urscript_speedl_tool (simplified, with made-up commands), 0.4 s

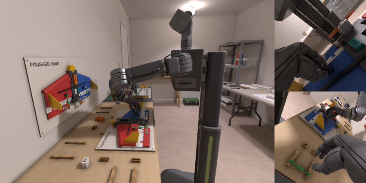R -22 307 1301, 0 100 0, -9 0 -100, 18, tips 13 24 105, 20 54 105, 5 54 105, -9 33 55, -18 33 50. L -17 366 931, 25 96 12, -97 24 6, 8, tips 13 -27 105, 20 -47 106, 5 -47 106, -8 -34 50, -18 -34 45. Base. Camera 426, -1 23 97, 100 3 0

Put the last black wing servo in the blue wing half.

right: speedl(in_tool([0.000, 0.000, 0.000, 0.00, 0.00, 0.00]), a=5)
right: rq_move(198)
right: set_thumb([0.000, 0.000, 0.000])
right: set_index([0.000, 0.000, 0.000])
right: set_middle([0.000, 0.000, 0.000])
right: set_ring([0.000, 0.000, 0.000])
right: set_little([0.000, 0.000, 0.000])
left: speedl(in_tool([-0.003, 0.004, 0.006, -0.07, -0.06, 0.02]), a=5)
left: rq_move(255)
left: set_thumb([-0.002, 0.001, 0.002])
left: set_index([0.000, 0.002, -0.001])
left: set_middle([0.001, -0.001, 0.002])
left: set_ring([0.000, -0.003, -0.003])
left: set_little([0.000, 0.000, 0.000])
set_base([0.000, 0.000, 0.000])
